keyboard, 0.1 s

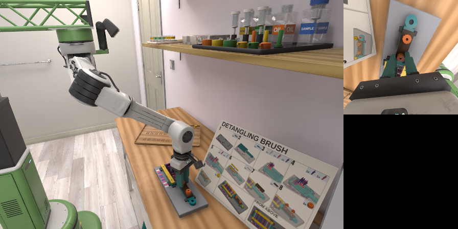R 23 563 634, 0 100 0, -64 0 -76, 25. Base. Camera 620, -1 38 92, 100 4 0

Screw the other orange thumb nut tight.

> q11
